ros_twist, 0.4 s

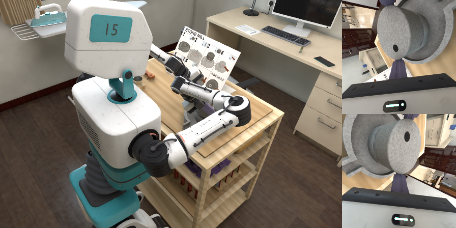R 504 -66 970, 63 -31 -71, 64 -32 70, 0. L 573 73 972, 62 -31 -72, -64 33 -69, 0. Base. Camera -256 -682 1780, 48 59 -65, 80 -60 4

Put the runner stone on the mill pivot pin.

right_twist: {linear: {x: -0.001, y: 0.002, z: -0.030}, angular: {x: 0.00, y: 0.00, z: 0.00}}
right_gripper: {position: 0.001}
left_twist: {linear: {x: 0.001, y: 0.001, z: -0.030}, angular: {x: 0.00, y: -0.01, z: 0.00}}
left_gripper: {position: 0.000}
cmd_vel: {linear: {x: 0.000, y: 0.000}, angular: {z: 0.000}}
